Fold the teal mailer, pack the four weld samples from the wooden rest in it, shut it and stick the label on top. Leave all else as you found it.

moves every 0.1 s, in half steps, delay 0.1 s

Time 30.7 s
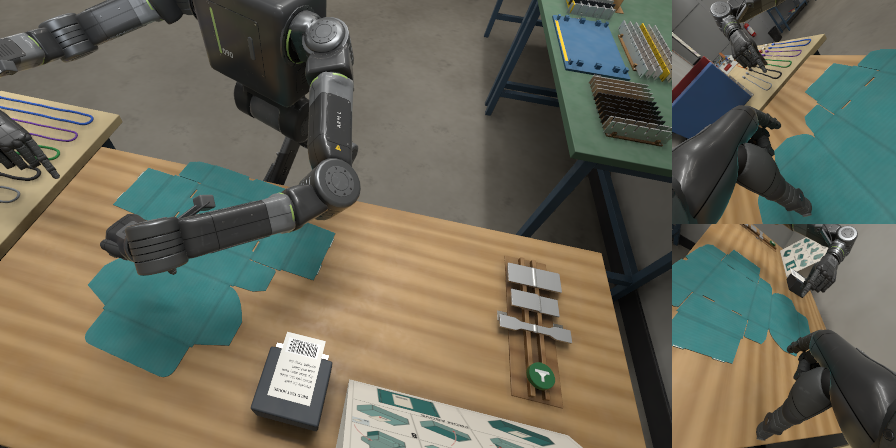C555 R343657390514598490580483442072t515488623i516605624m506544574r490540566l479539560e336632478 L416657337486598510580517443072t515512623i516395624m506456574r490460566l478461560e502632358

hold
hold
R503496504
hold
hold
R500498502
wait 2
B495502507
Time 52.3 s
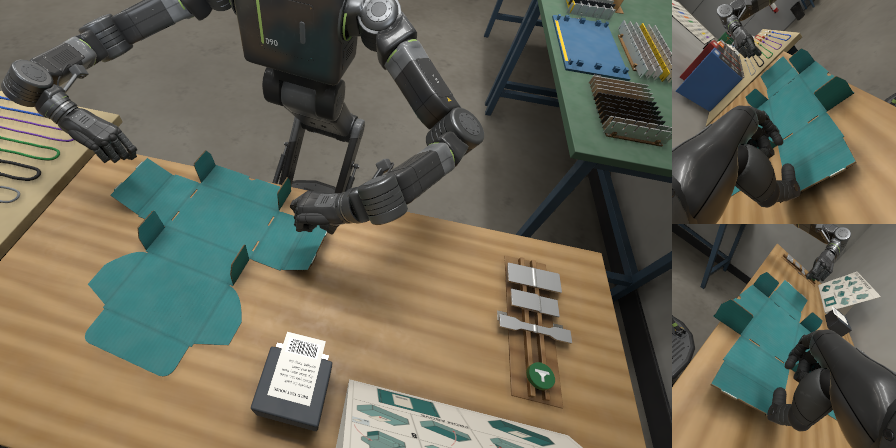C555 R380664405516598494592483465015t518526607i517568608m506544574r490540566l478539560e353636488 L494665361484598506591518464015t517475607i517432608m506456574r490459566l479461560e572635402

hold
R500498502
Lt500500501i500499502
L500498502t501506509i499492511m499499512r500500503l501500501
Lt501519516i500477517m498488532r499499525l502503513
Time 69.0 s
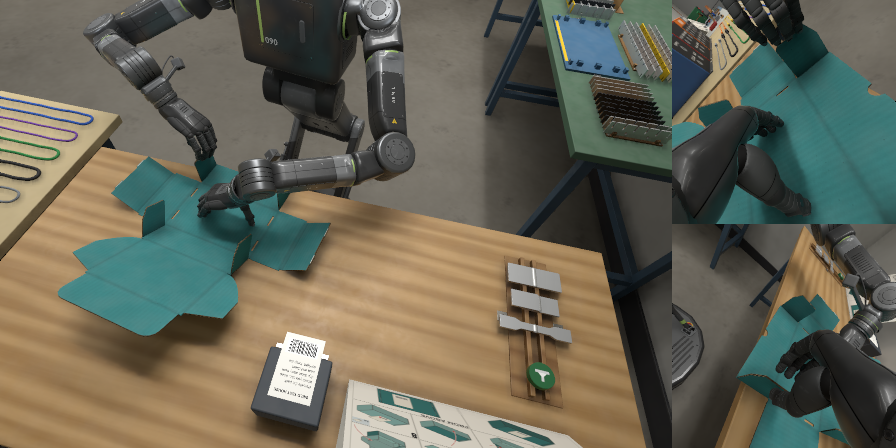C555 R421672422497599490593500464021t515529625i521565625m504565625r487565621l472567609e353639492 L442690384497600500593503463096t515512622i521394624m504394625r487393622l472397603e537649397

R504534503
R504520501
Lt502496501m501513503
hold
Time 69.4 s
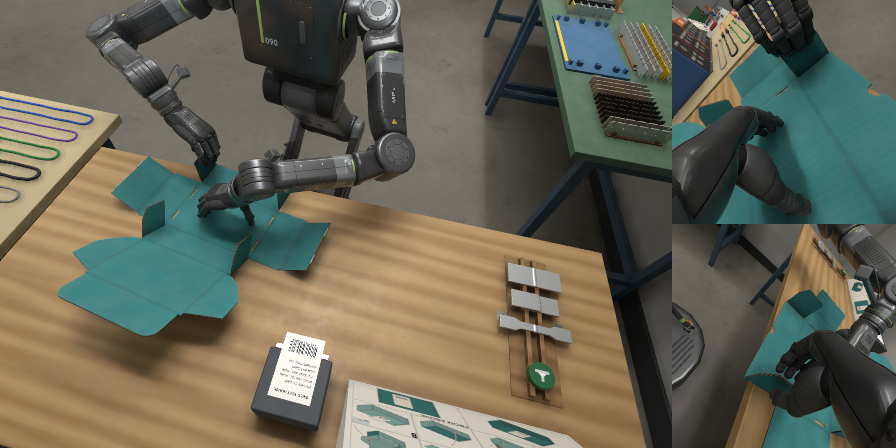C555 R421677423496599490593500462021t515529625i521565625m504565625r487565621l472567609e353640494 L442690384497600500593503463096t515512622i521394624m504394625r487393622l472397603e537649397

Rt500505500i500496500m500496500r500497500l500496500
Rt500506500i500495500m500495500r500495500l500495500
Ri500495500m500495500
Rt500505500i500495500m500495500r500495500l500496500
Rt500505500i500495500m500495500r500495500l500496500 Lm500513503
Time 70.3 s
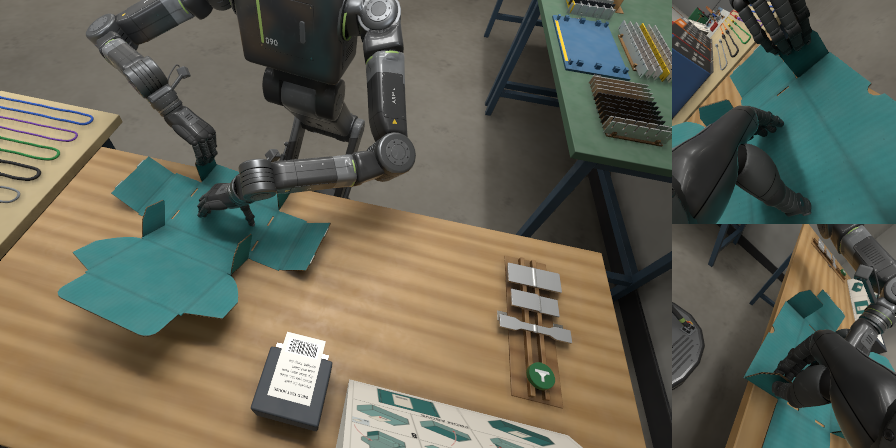C555 R421677423496599490593499462001t515538625i521554626m504554626r487555622l472558609e353641494 L442690384496600500593503463096t515512622i521394624m504394626r487393622l472397603e537649397

R499496492500500502500t501515494i499494497m500498498
R496492486498500502500t503523490i499491495m500497497r501497499
R493488479496500503500r501495498 Lm500513502
R490486473498500500500t502522491i499489496m500495498l500499500
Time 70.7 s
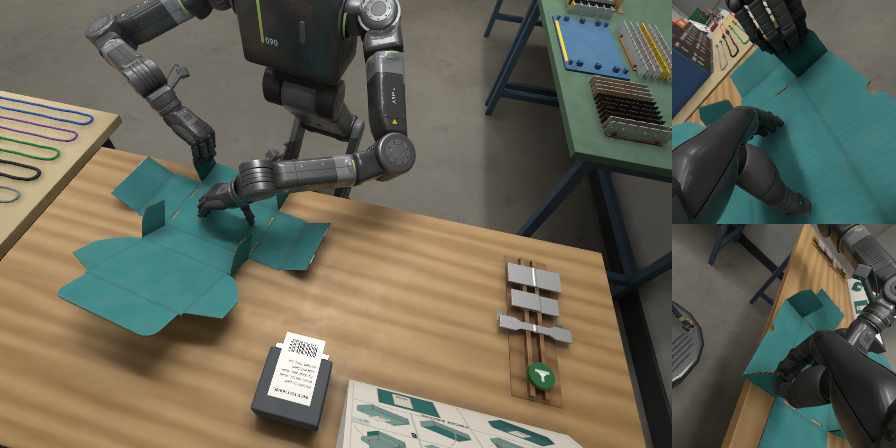C555 R421677421496599489593500462000t515540624i521553625m504554625r487553623l472552609e353640493 L442690384496600500593503463096t515512622i521394624m504394626r487393622l472397603e537649397

R490488469513500494500t502521491r501494497 Lt502496501
R487490465527502488500
R487492463534502485500t501521491r501493497 Lm501512502
R487494461534502485500
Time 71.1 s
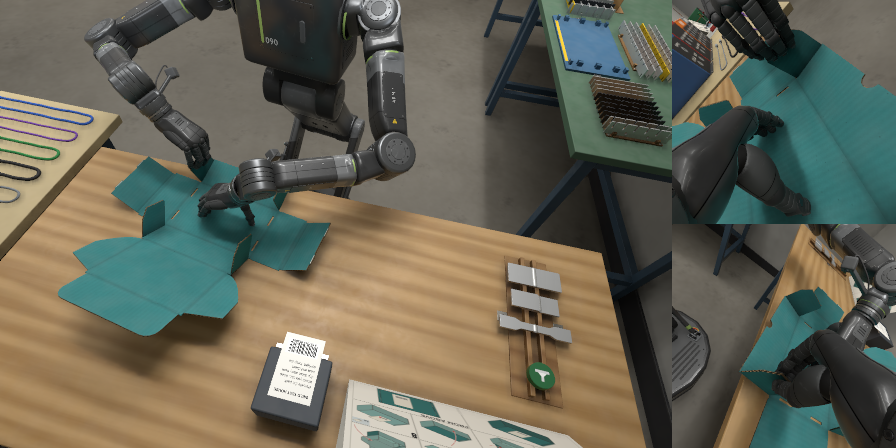C555 R419675417501600502593500462000t517540624i521553626m504554625r487553623l472551609e355640487 L442690384496600499593503463096t515511622i521394624m503394626r487393622l472397603e537649397

R487498461536500485500 Lm502512502
R485500464537500487500
R487504465533502488500t499521491 Lt503496501
R488506467531502488500
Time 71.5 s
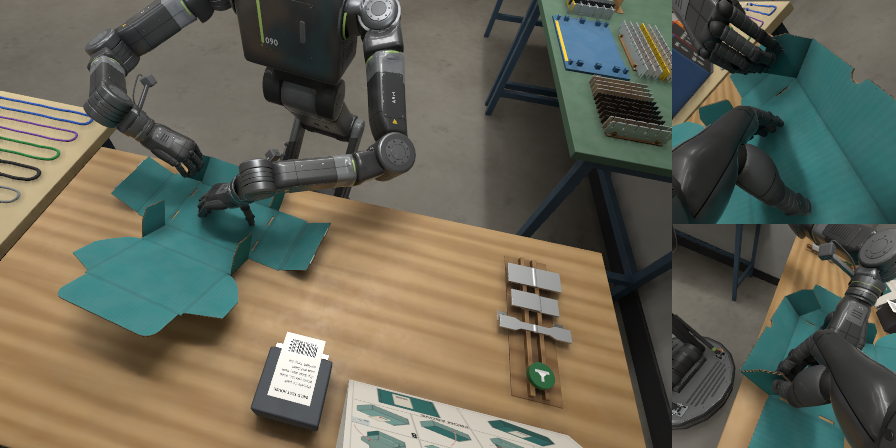C555 R417674412511596527593500463000t517540624i521553626m504554625r487553623l472551609e359641476 L442690384496600499593503463096t515511622i521394624m504394625r487393622l472397603e537649397

R488508467531502488500
R488512467523500493500
R490514467500500502500 Lt502497501
R490516469479502509500
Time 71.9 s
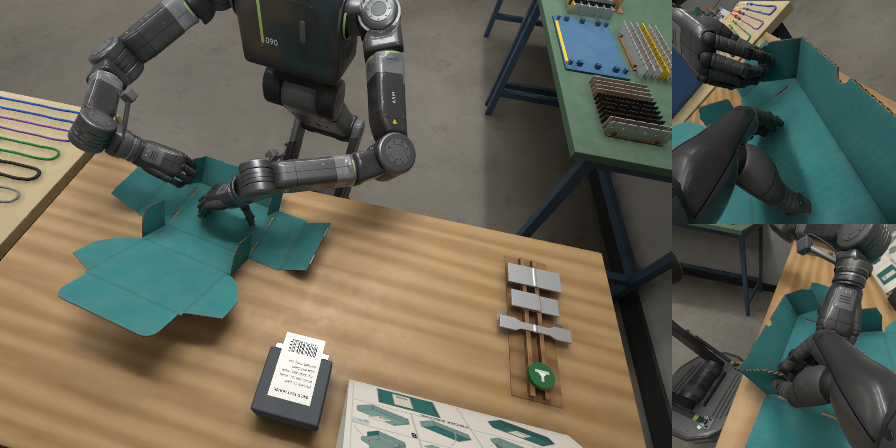C555 R415675407518588544593500463000t516540624i521553626m504554625r487553623l472551609e365641467 L442690384497600499593503463096t515511622i521394624m504394625r487393622l472397603e537649397

R490518473468502514500
R491518479466502515500 Lt502496501m501512501
R494516487470500514500 Lt502496501
R495514491475500511500t498519492m501494497r500499500e485498524
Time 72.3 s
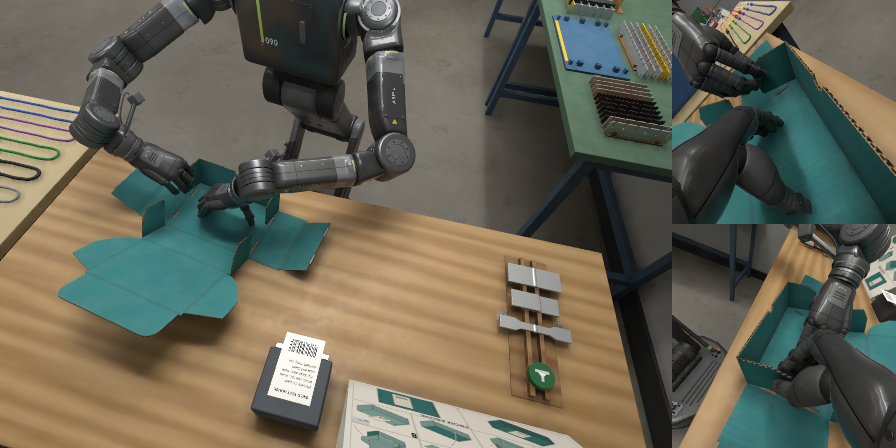C555 R413678402511596525593499462000t516541624i521553626m504555626r488547620l472551609e364641468 L442690384497600500593503463096t515512623i521394624m504394625r487393622l472397603e537649397

R497514490477500509500
R497516490479500509500
R496518488485500508500 Lm500512503
R496518488491500505500
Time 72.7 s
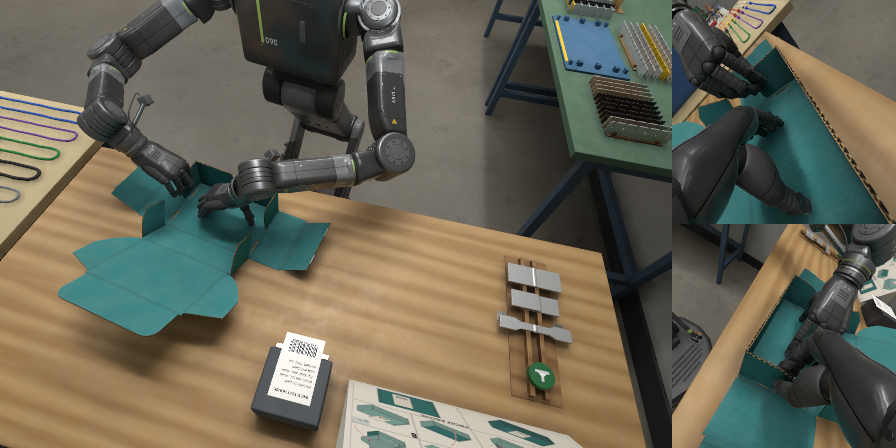C555 R412680400505599510593500462000t515541624i521554626m505555626r488547621l472551609e362641472 L442690384497600499593502463096t515511623i521394624m504393624r487393622l472397603e537649397

R497514492494500503500
hold
hold
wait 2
L508510501t501492502i500504501m501518502r500505500l500502501
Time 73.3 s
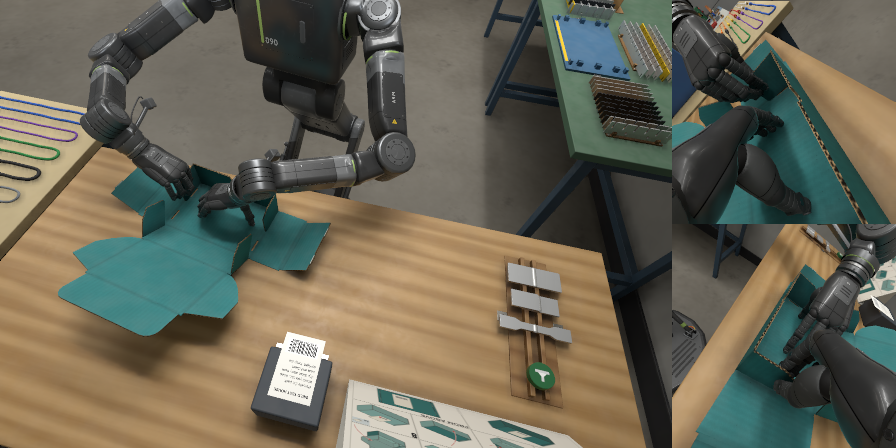C555 R411682398503600507593500462000t514541624i521554626m505555626r488547621l472551609e362642473 L442690384497600499593503463096t515511623i521394624m504393625r487393622l472397603e537649397

Rt501518492m500493496r500499500 L508494503m501519501
L508474503m501520501
L506456501499502496500t500500501
L502444502t499503500m499493500
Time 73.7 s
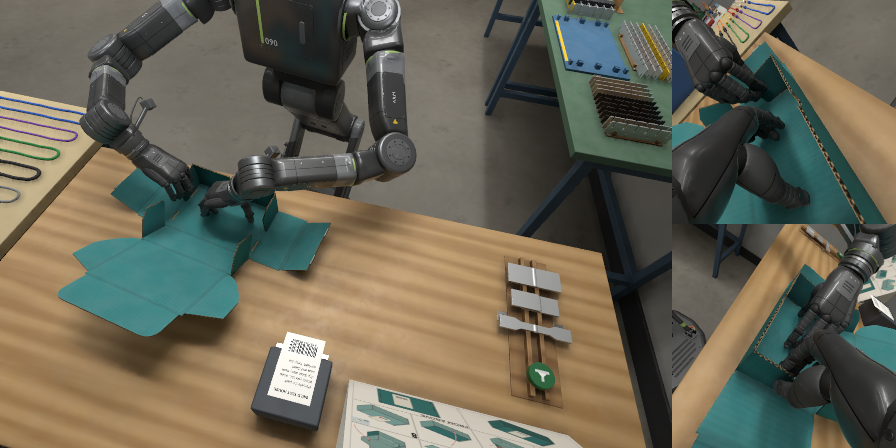C555 R411682398503600507593500462000t514541624i521553626m504555626r488546621l472551609e362642473 L443687384499600500593501463083t516504624i521398625m505412626r487398622l473401605e537648396

L502444502t499497500i500503500m499504499r500503500l499503502
L507444495t499490500i500509500r500508500l500508503
L512440484t499489500i500512500m500511499r500512500l500511504e504466485
L521442475t500490500i500512500m500505500r500512500
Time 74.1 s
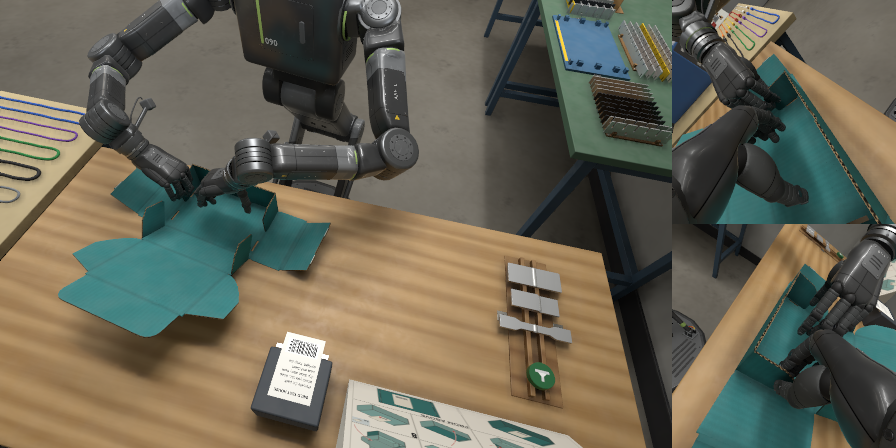C555 R411682398503600507593500462000t514541624i521553626m504555626r488546621l472551609e362642473 L444675383500600500592500462074t515499625i521405625m504415625r488404622l473407608e537643394

L526442466t500491499i500512500m500503500r500512500l500508501
L529446462t500501500i500501500r500509500l500506500
L529450458498502500500t500495500i500503500m500504500r500509500l500507500
L526466456494502503500t500498500i500504500m500505500r500502500l500502500
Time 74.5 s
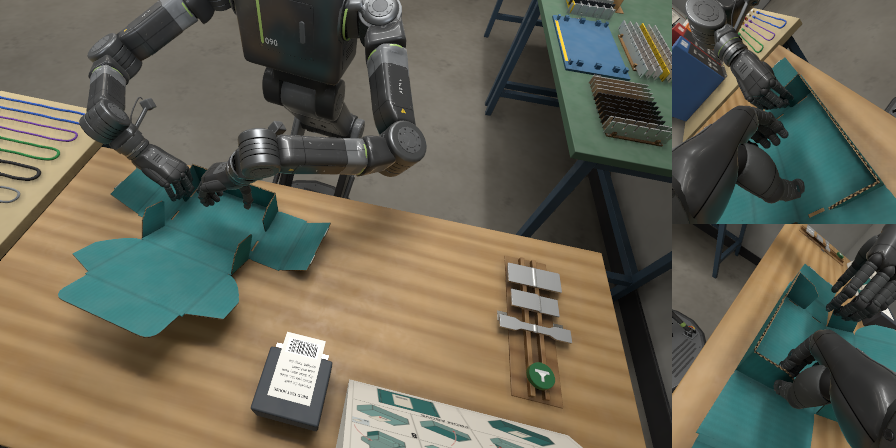C555 R411682398503600507593500462000t514541624i521553626m504555626r488546621l472551609e362642473 L449664376500600500592500462060t515492625i521415626m504419625r488418622l473417609e539636391

L526484454490500503500t500491500i500511500m500510500r500506500l500506500
L524500456487500506500t500490500i500512500m500510500r500510500l500510500
Rt502518493i499488495m500492496r500501500 L523510457485500506500t500489500i500512500m500505500r500512500l500510500
L521518459485500506500t500489500i500506500m500504500r500505500l500504500
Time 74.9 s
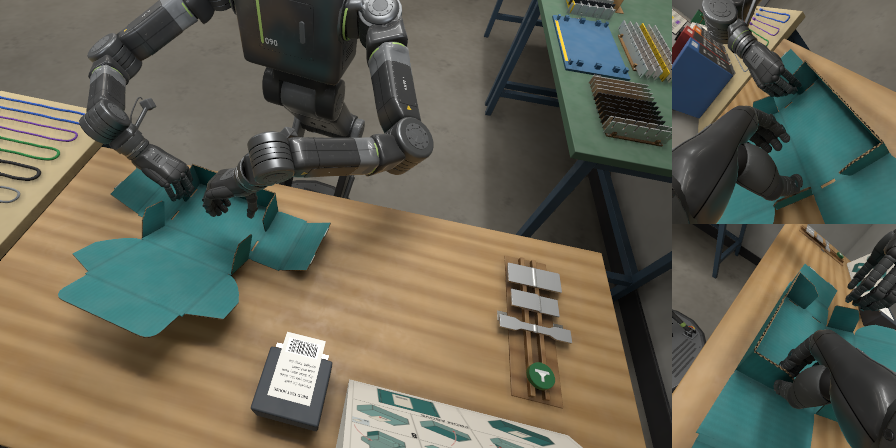C555 R411682398503600507593500462000t514541624i521553626m504555626r488546621l472551609e362642473 L454662366496600492592500461040t515483625i521426626m504430625r488427622l473426609e542634391

L521518459483500506500t500496500i500505500r500503500l500503500
L519518461485500506500t500496500
L516516468487500506500t500494498i500505499m500502499r500502500
L510510481t500498500i500501500m500501500
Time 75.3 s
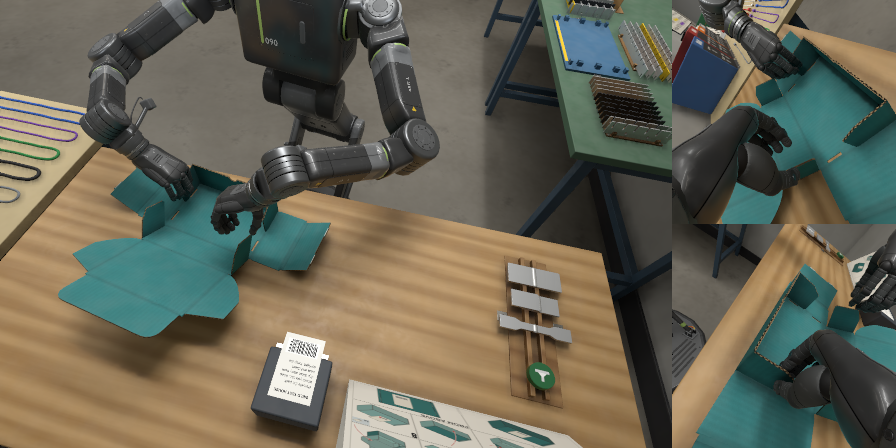C555 R411682398503600507593500462000t514541624i520553626m504554625r488547621l472551609e362642473 L457665357492598482592500461028t515476625i521433626m504432625r488431622l472430609e546635392

L505502493496500501500
L500498500498500500500m500499500
Li500499500
hold
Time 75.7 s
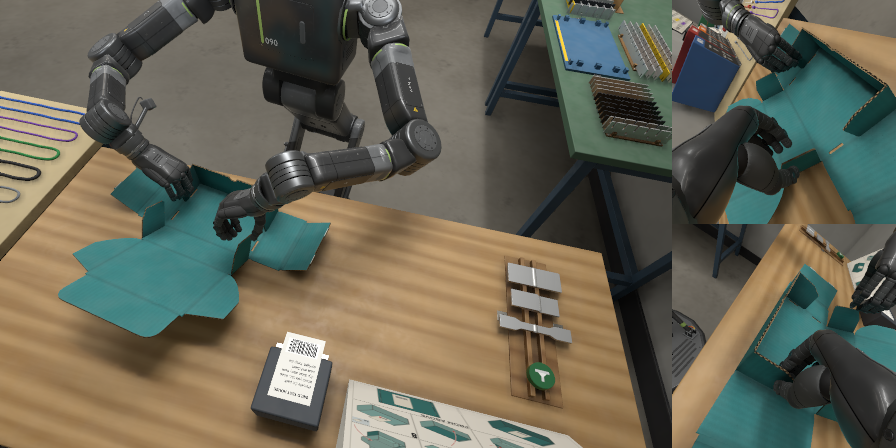C555 R411682398503600507593500462000t514541624i520553626m504554625r488547621l472551609e362642473 L458666355491597479592500461026t515474625i521433626m504433625r488432622l472430609e547636393

L500504502t500496499i500502499m500501500r500503500l500502500
L500514502t501492498i500504499m500502500
L498524502t500498499i499500500m500499500r500502500
L498526502t500495499i500501500m500500499
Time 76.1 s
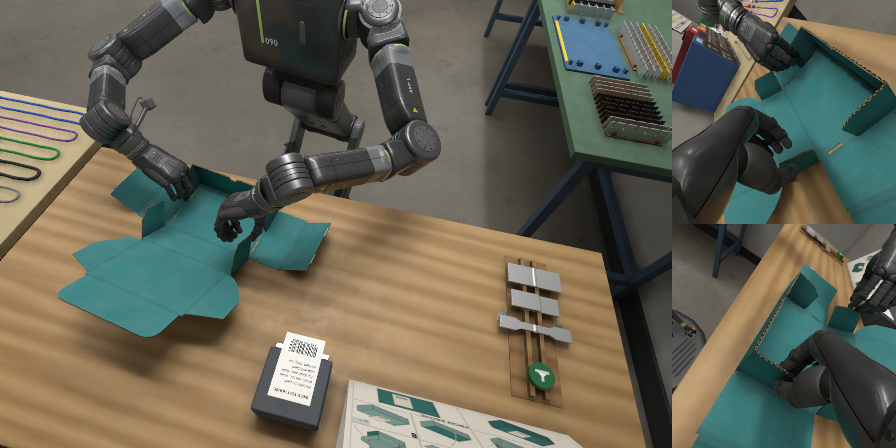C555 R411682398503600507593500462000t514541624i520553626m504554625r488547621l472551609e362642473 L458668355491597479592500461020t516469624i521436625m504434625r488435622l472432609e547637393

L500526502500498500500t500492498i500504499m500502499
L500526502t501488497i500506498
L500528502i500505499
L498526502t499508502i500495501m500498501
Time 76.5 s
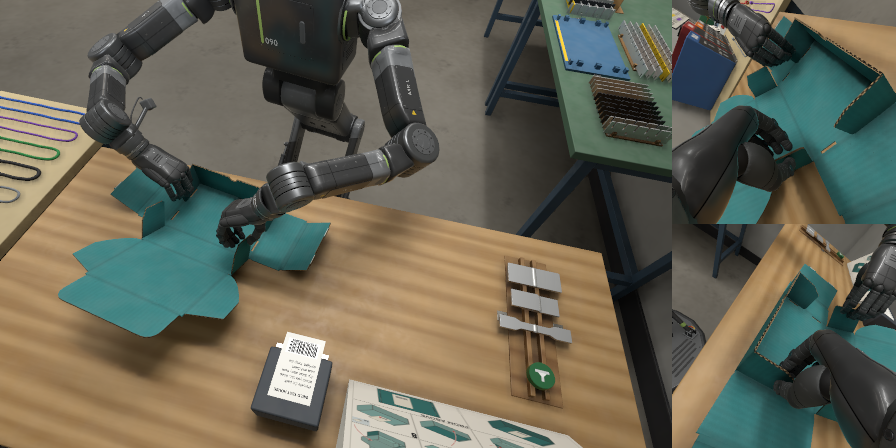C555 R411682398503600507593500462000t514541624i520553626m504554625r488547621l472551609e362642473 L458674356491597479593500462008t516461621i521440623m504435624r488435622l472432609e547639394

L500520500t499512503i500495502m500500501
Lt499511503m500500501
L500500502
hold
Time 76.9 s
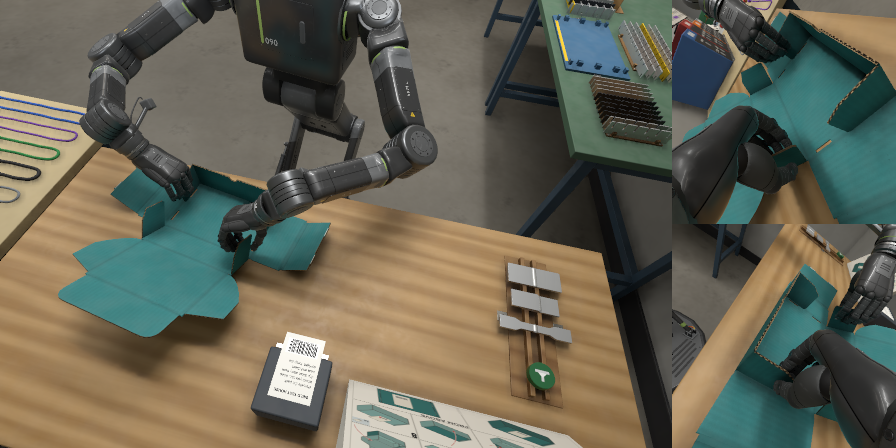C555 R411682398503600507593500462000t514541624i520553626m504554625r488547621l472551609e362642473 L458678355491597479593500462020t515470624i521435625m504435625r488435622l472432609e547641395

L500498502t500495500i500505500m500505500r500505500l500505500
hold
Li500505500m500505500r500505500l500506500
Lt500496500i500505500m500505500r500505500l500506500
Lt500497500i500505500m500505500r500505500l500506500
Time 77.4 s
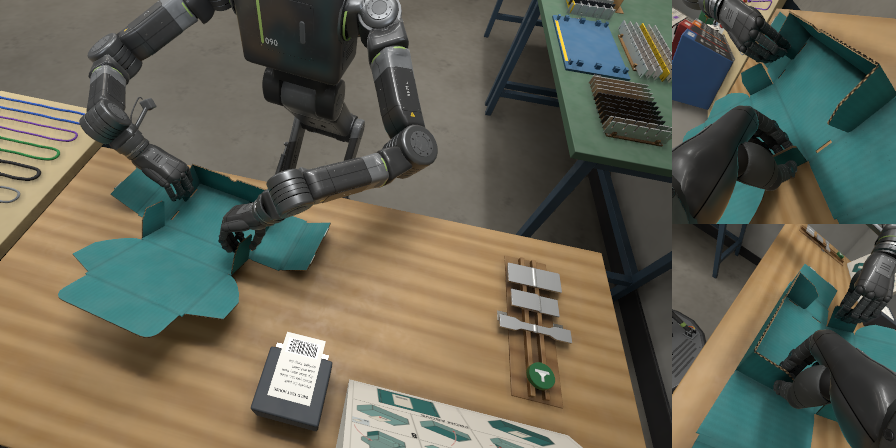C555 R411682398503600507593500462000t514541624i520553626m504554625r488547621l472551609e362642473 L458678355491597479593500462011t515466624i521440625m504440625r488440622l472437609e547641395

Lt500497500i500505500m500505500r500505500l500506500
Lt500496500i500506500m500505500r500506500l500506500
Lt500496500i500506500m500505500r500505500
Lt500498500m500504500
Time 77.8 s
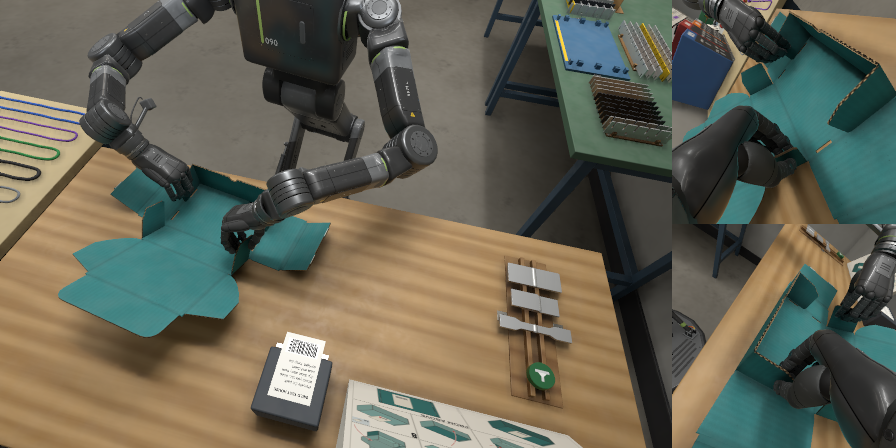C555 R411682398503600507593500462000t514541624i520553626m504554625r488547621l472551609e362642473 L458678355491597479593500462002t515463624i521445626m504445625r488446622l472445610e547641395

Lt500495498i500502498m500500499l501503500
Lt501489495i500504497m500501498r500502499
Lt502484494i499505497m500502498r500503499
L503498506t502486495l500502499
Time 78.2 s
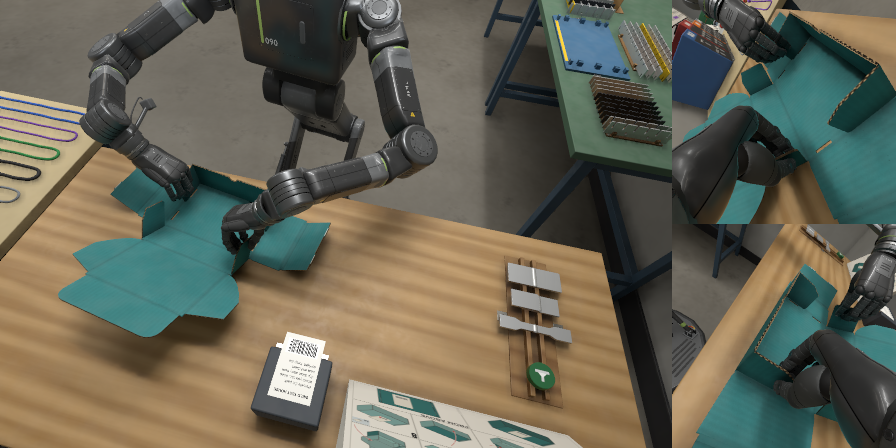C555 R411682398503600507593500462000t514541624i520553626m504554625r488547621l472551609e362642473 L458678355491597479593500462000t515462624i521448625m504447625r487448622l472448610e547641395

L506498513499500504500i499506498e519498504
Rt503517494r500499500 L509502519493500509500t501487496r501504498
L511506525482502517500l501501500
L512510529474502520500r501503499
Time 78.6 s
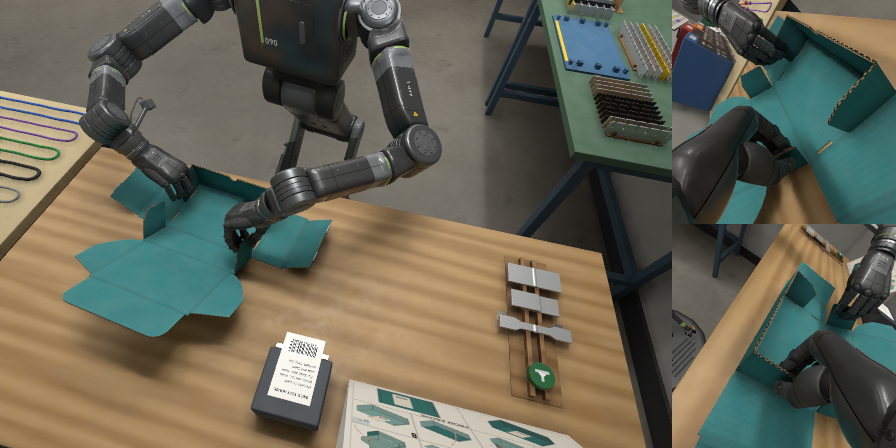C555 R411682398503600507593500462000t514541624i520553625m504554625r488547621l472551609e362642473 L458678357489597477592502462000t515461624i521448625m504447625r487448622l472449609e550641396

L512514531473502522500
L512518529472504520500
R500504502 L512522529472504518500
L510526527472502516500
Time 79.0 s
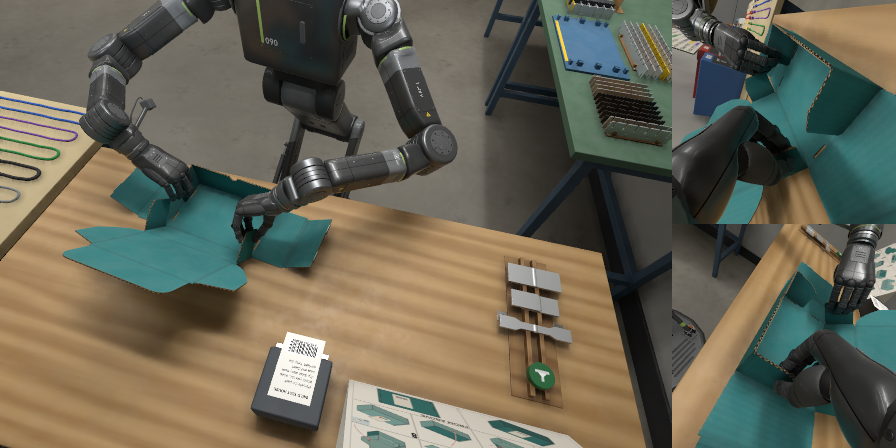C555 R411682398503600507593500462000t514541624i520553625m504554625r488546621l472551609e362642473 L460679362475588459591507459000t514461624i521448625m504447625r487448622l472448610e562646402

L507532525472500514500
L505536522473498510500t504487495l501503499
L504536516478496505500
L501532510484494500500
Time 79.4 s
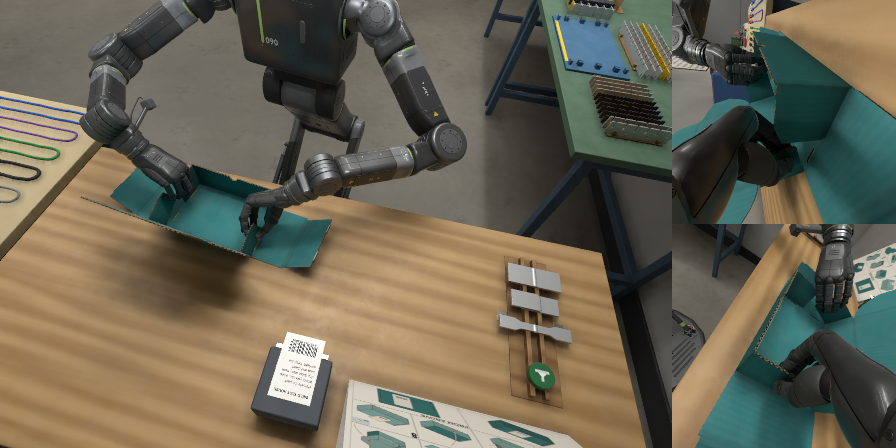C555 R411682398503600506593500462000t514541624i520553625m504554625r488546621l472551609e362642473 L461683366467575442590507457000t513461624i521448625m504447625r487448622l472448610e569651409

L501528506490492497500
L500524502493492495500
L500520500495492495500t505488496i500507497l500502499
L502516498497494494500
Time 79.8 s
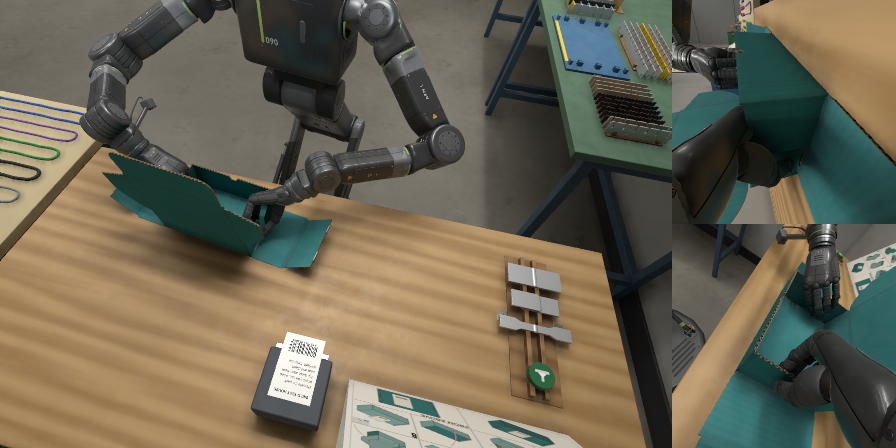C555 R411682398503600506593500462000t514541624i520553625m504554625r488546621l472551609e362642473 L461687368469569434592502460000t514461623i521447625m504447625r488449622l472449610e570655413

hold
L504514497502498498500
hold
hold
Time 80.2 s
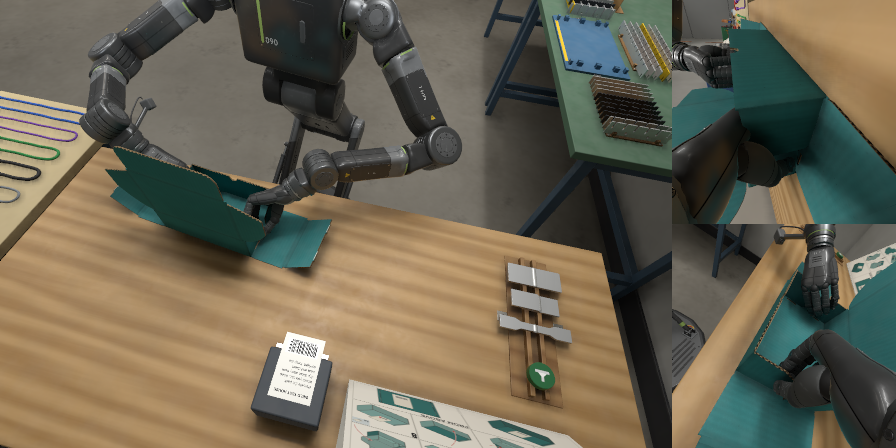C555 R411682398503600506593500462000t514541624i520553625m504554625r488546621l472551609e362642473 L461687368472568432592500462000t515461624i521447625m504448625r488449622l472450609e569656413

R500500500 L502512498
hold
hold
hold
R500500500
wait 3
Ri500489495r500501500
Rt501508497i500495498m500496498
Rt500499500i499500500m500501500r500500501
Ri500501500r500501500l500501500 Lt505488496m501501500r500503498
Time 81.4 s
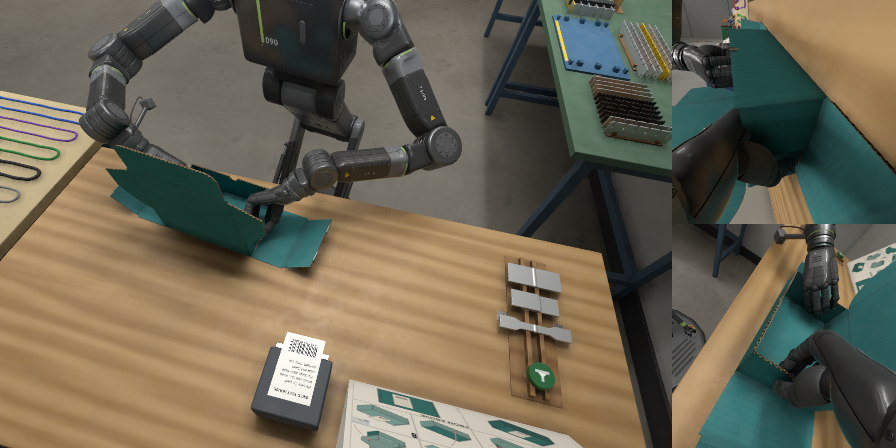C555 R411682398503600507593500462000t514540624i520553625m503554625r488547621l472551609e362642473 L461687368473569433593500462000t515461624i521447625m504448625r488449622l472450609e569656413

Rt500499500i500502500m500502500r500502500l500502500
Rt500498500i500502500m500502500r500503499l500503500
Rt500497500i500503500m500504500r500504500l500504500
Rt501491500i500509500m500508500r500510500l500512500
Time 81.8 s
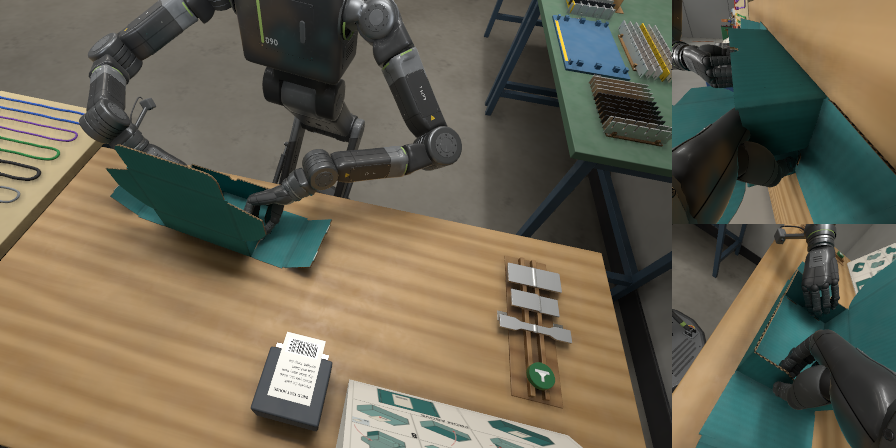C555 R411682398503600507593500462003t514538624i520555626m503556626r488548621l472553609e362642473 L461687368473569433593500462000t515461624i521447625m504447625r487449621l472450609e569656413

Ri501509500m500508500r500515501
hold
Rr500508501l500505500
hold
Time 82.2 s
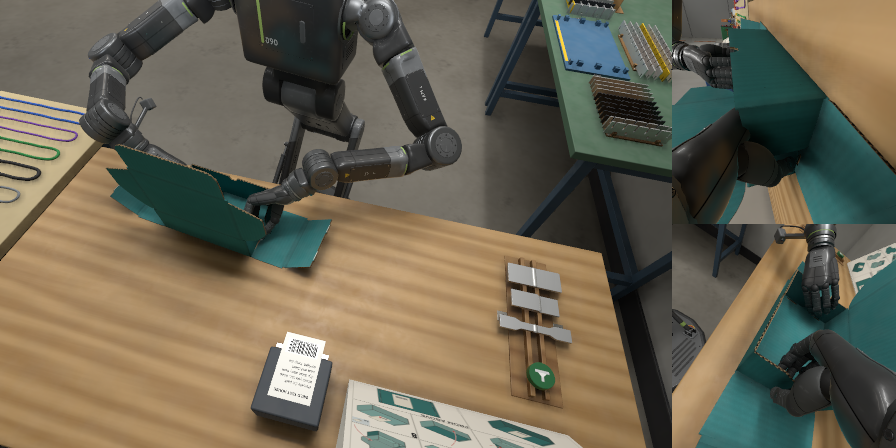C555 R411682398503600507593500462020t515530624i520564626m503564626r488562621l473564609e362642473 L461687368473569433593500462000t516461624i521447625m505447625r487449621l472450609e569656413

hold
Rm501500500l500501500
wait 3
R502486500
R502466500
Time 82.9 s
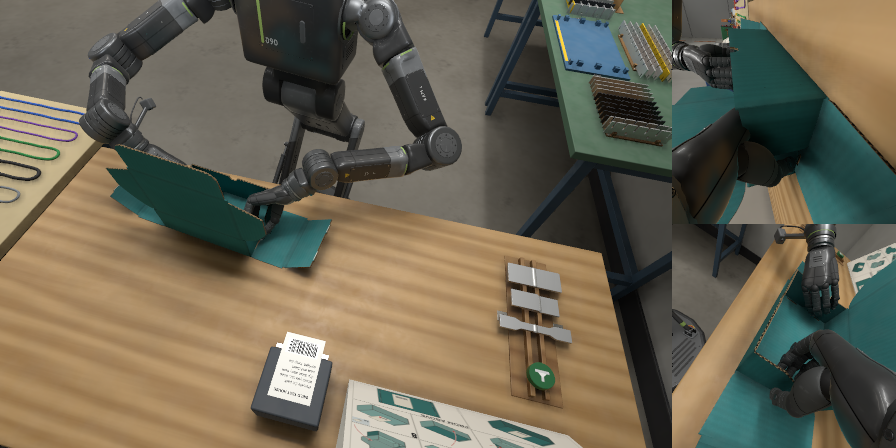C555 R411682398503600507593500462021t515529624i521565626m504565626r488565622l473567609e362642473 L461687368473569433593500462000t516461624i521447625m505447625r487449621l472450609e569656413

R500446502
R499434504498500498500t500501500i500499500m500499500r500499500
R484430514493500493500t500503500i500497500m500497500r500495500l500495500
R465432527486500486500t501507498i500496499m500498499r500494500l500494500
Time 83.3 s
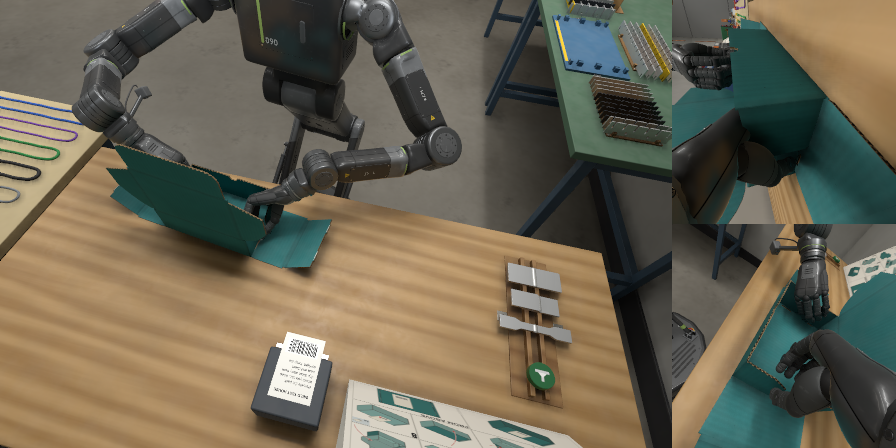C555 R411673398503600506593499462021t515529624i521565626m504565626r488565622l473567609e360639472 L461687368473569433593500462000t516461624i521447625m505447625r487449621l472450609e569656413

R441448542483500480500t500503500i500497500m500497500r500498500l500498500
R420470553483500476500t500504500i500495500m500495500r500497500l500497500
R406492555484500474500
R400504554489500475500t500501500i500498500m500499500e478496590
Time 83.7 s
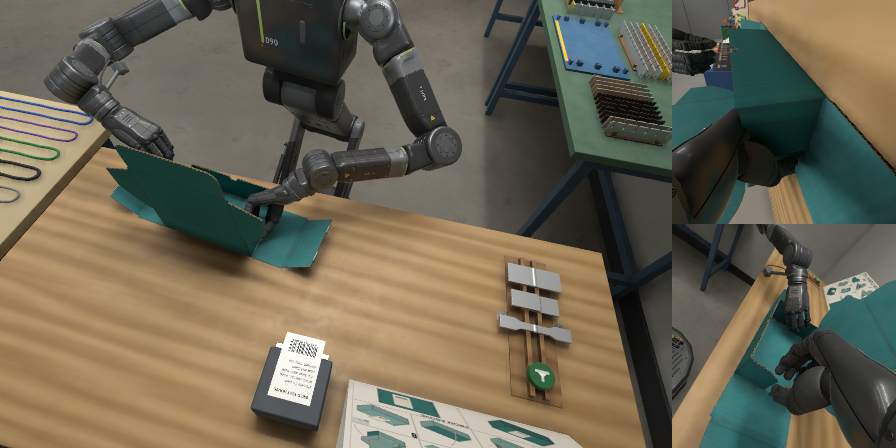C555 R401662406515599495592484463012t515534624i521561626m504561626r488560622l473563609e354637486 L461687368473569433593500462000t516461624i521447625m505447625r487449621l472450609e569656413

R402512549491500477500t501509497i500495498m500497499e486494575
R405518547491500477500t500501500i500499500m500499500e492496560
R419530541493500479500t500504499i500497499m500498499
R432542533493500481500t500506498i500496499m500498499
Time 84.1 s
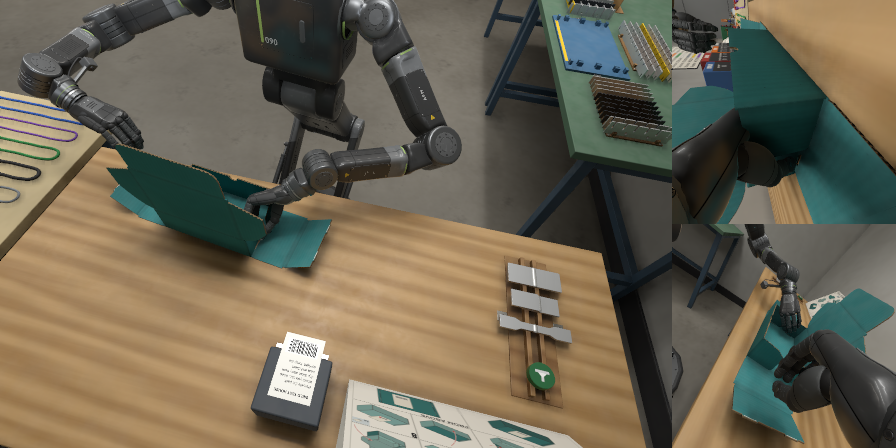C555 R381664416532594487587465465002t516540623i521556625m504558625r488558622l473560609e350636502 L461687368473569433593500462000t516461624i521447625m505447625r487449621l472450609e569656413

R447554525494498485500t499498501i500501500m499500500
R460562517496498486500m500501501 Lt503488496i499506498m500502499l501501500
R479548509497500490500m500501501
R492524501499500496500
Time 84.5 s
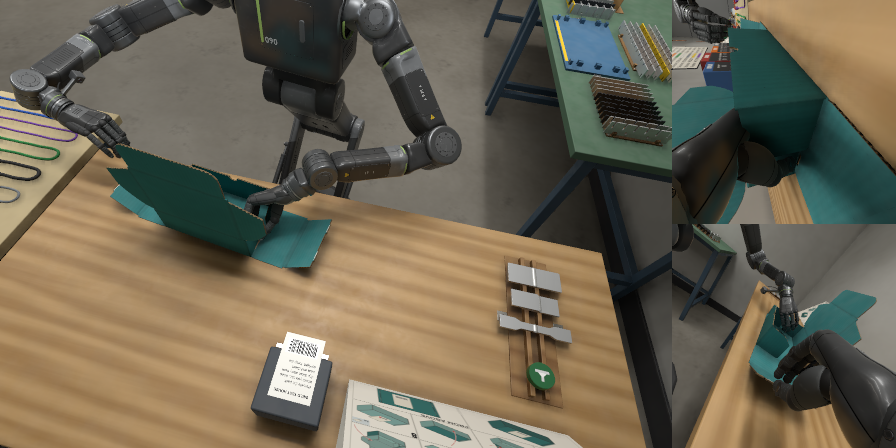C555 R369674422544588483582453468003t515539624i521556625m504557625r488558622l473560609e352640506 L461687368473569433593500462000t516461624i521447625m505447625r487450621l472450609e569656413

hold
hold
hold
hold
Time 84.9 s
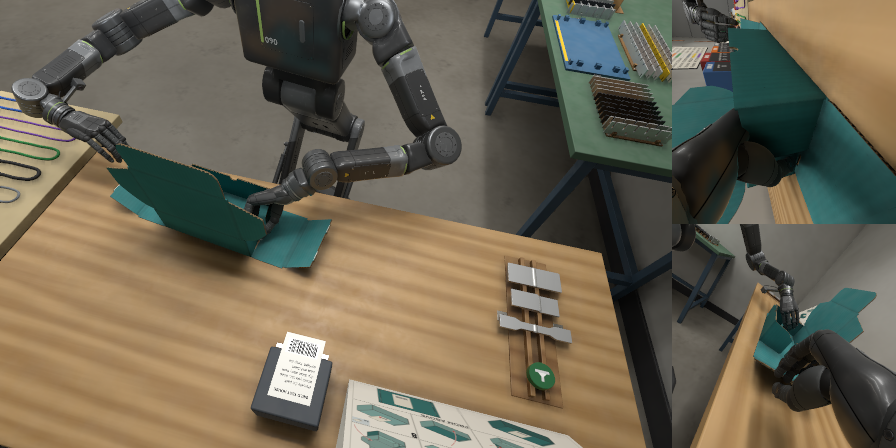C555 R368677422546587482581451468006t514537624i521557625m504557625r488558622l473560609e353642505 L461687368473569433593500462000t515461624i521447625m504448625r487449621l473450609e569656413

R505522491500498500500
R508546483500496500500t501498500i500501500m500501500r500501500l500501500
R516556482500496498500
R522544485t500497500i500503500m500503500r500503500l500502500
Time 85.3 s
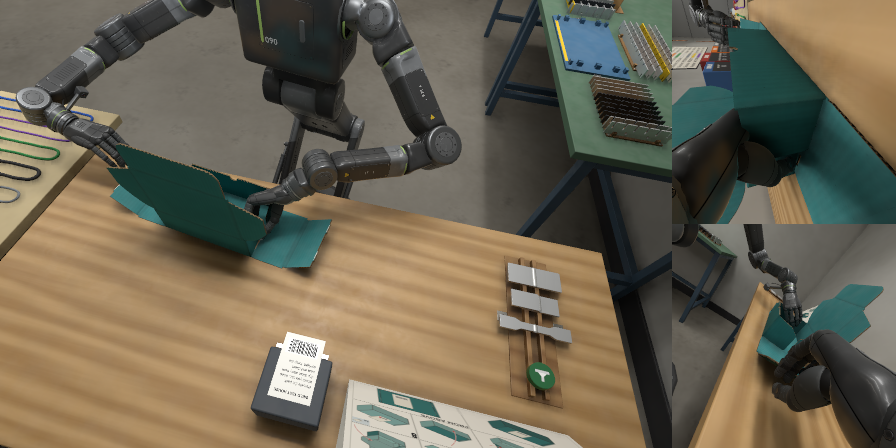C555 R369683420546587483581451469007t515536624i521558625m504558625r488558622l473561609e354644503 L461688368473569433593499462000t515461624i521447625m504448625r487449621l473450609e569656413

R531524488500498498500t500496500i500505500m500504500r500504500l500504500
R537502487t500497500i500503500m500503500r500503500l500503500e502504500
R539486487497500496500t500493500i500507500m500509500r500507500l500507500e498500502
R538478485497500492500t500497500i500502500m500506500r500502500l500502500
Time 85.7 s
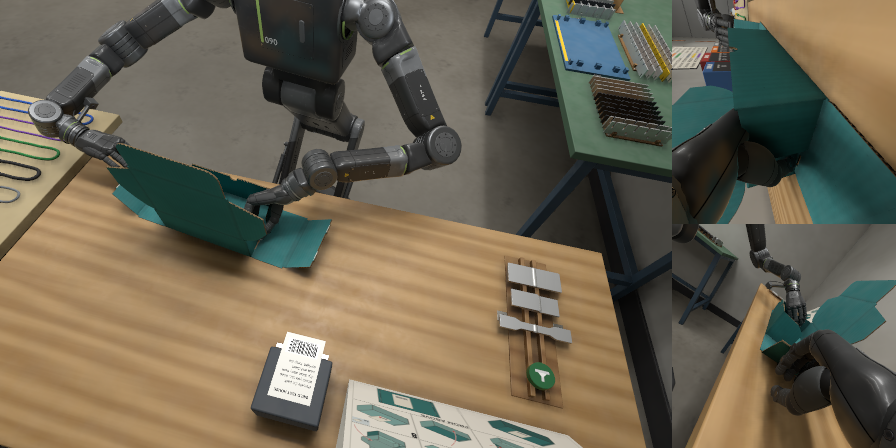C555 R375687418548586483581449471014t515532624i521562625m504561625r488562622l473564609e356647500 L461688368473569433593500462000t515461624i521447625m504448625r487450621l473450609e569656413

R538480485496500488500t500493500i500507500m500511500r500507500l500507500
R540482485496500488500t500490500i500510501m500514500r500510500l500510500
R540480485494500489500m500514499
R540474485494500489500t500498500i500501500m500506500r500501500l500501500
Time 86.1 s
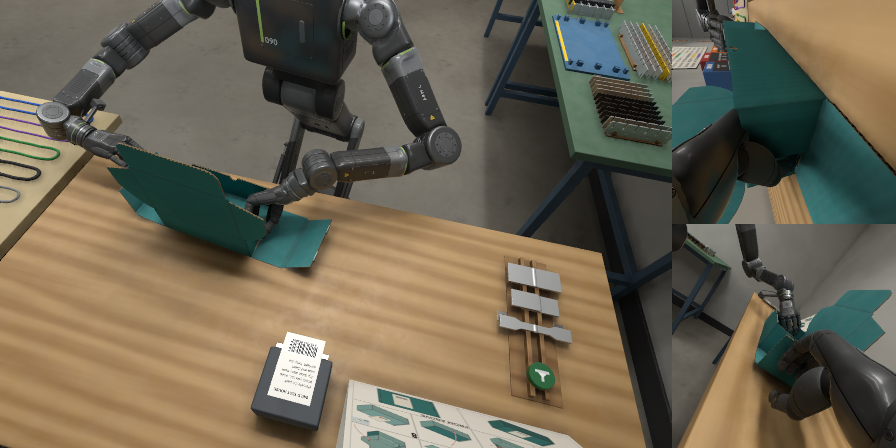C555 R383683415554582480577442472034t515523624i521571626m504574625r488572622l473574609e357649500 L461688368473569433593499462000t515461624i521447625m504448625r487450621l473450609e569656413

R538472485496500486500t500496500i500503500m499507500r500503500l500503500
R536472485496500486500 Lt503488496i500507497r501502499l499500500
R538476485496500488500t500491500i500509500m499512500r500509500l500509500
R542478484494500489500t500492500i500509500m500512500r500508500l500505500
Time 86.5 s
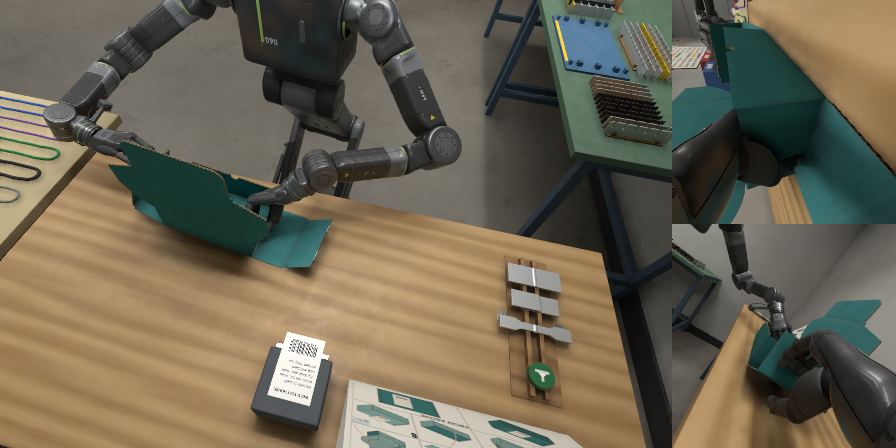C555 R390677412561576478571435474043t515518624i521574626m504579624r488576622l473578609e358651499 L461688368473569433593500462000t515461624i521447625m504448625r487450621l472450609e569656413

R542482484494500489500i500510500m500510501l500505500e507510495 Ll501500500
R542488484496500488500t500498500m500505501r500502500e507512493
R540494485496500488500t500498500i500505500r500502500l500503500e511516492
R538500485497500490500r500501500e515518492
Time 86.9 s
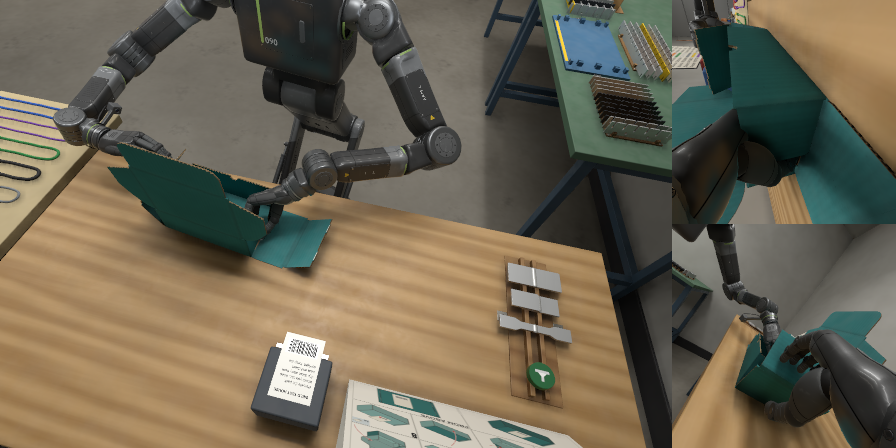C555 R399674409568569476565428476060t515512624i521584626m504590625r488583622l473584609e360653498 L461688368473569433593500462000t515461624i521447625m504448625r488449621l473450610e569656413

R534500485497500490500i501503499m501498500e515516492
R533502488497500492500t500501500i500499500m501499500r500499500l500499500
R531500488i500496500m500496500 Lt502488496r500501499l501502499
R529496490500500498500m500495500
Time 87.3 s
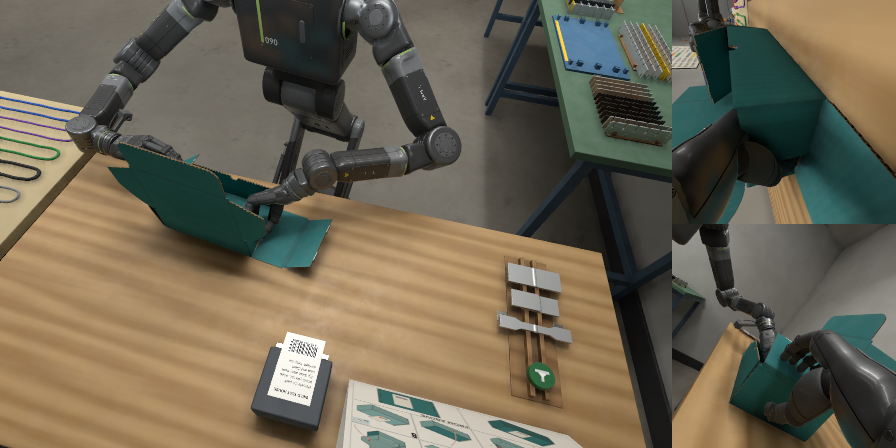C555 R406674406572564474560423478062t515511624i521586625m504590625r488583622l473585609e363657496 L461688368473569433593499462000t515461624i521447625m504448625r488449621l473450610e569656413

R527494490m500495500
R525496491m500495500
R529496488503500508500t501504500i500498500m500499500
R533494488504500516500t501510499i500495500m500499500r500499500l500499500
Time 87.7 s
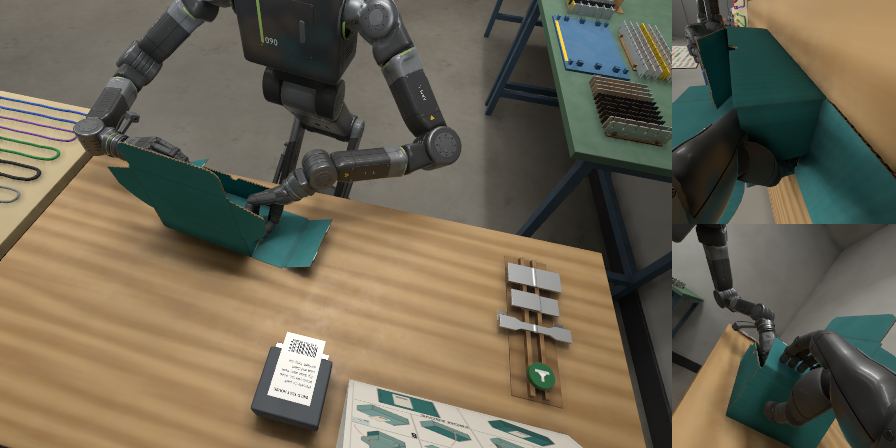C555 R411673405572564474560423478056t515512624i521582625m504583625r488583622l473585609e364659495 L461688368473569433593499462000t515461624i521447625m504448625r488449621l473450609e569656413

R529496488507500519500t501515498i500492499m500498500
R521500491507502519500t500498500i500501500
R515498492507502519500t499493500
R515498494507500521500t499491501
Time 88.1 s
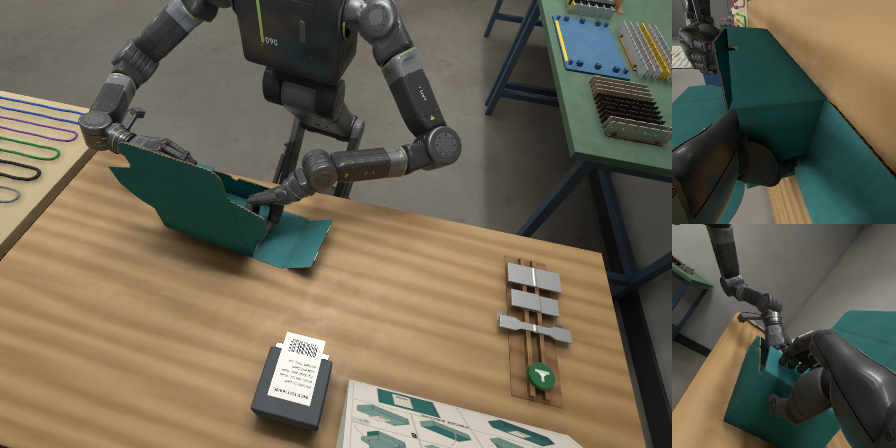C555 R415673403563574477569433475047t516518624i521579625m504581625r488582622l473584609e363656493 L461688368473569433593499462000t515461624i521447625m504448625r488449621l473450609e569656413

R511502494509500521500t499494501i500502501m500500501
R510504497509500521500i500501500e486474488
R508504497509500521500t500501500i500499500
R508504497507500521500
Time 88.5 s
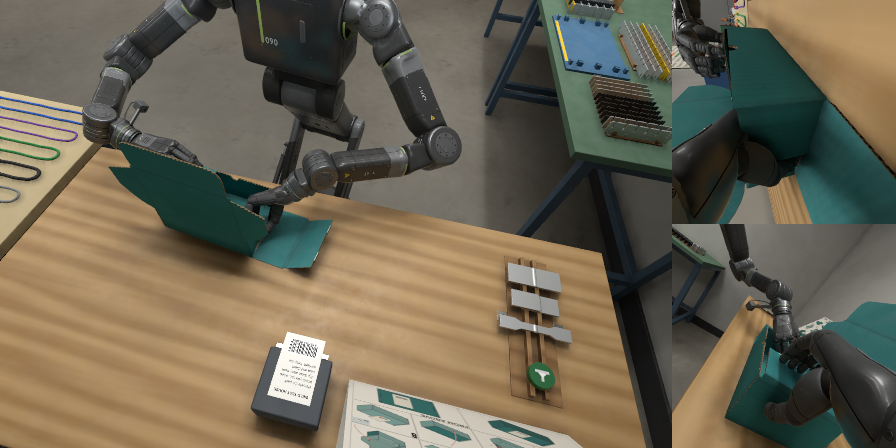C555 R417673402552584481578445471057t514510625i521582626m504581625r488582622l473584609e360652490 L461688368473569433593500462000t515461624i521447625m504448625r488449621l473450609e569656413

R508508497510500527500t501505500i500498500m500499500r500495500l500495500
R506510499512500531500t501506500i500498500m500498500
R504510499512500533500
R502512500512500533500t500507499i500496500m500496500r500498500
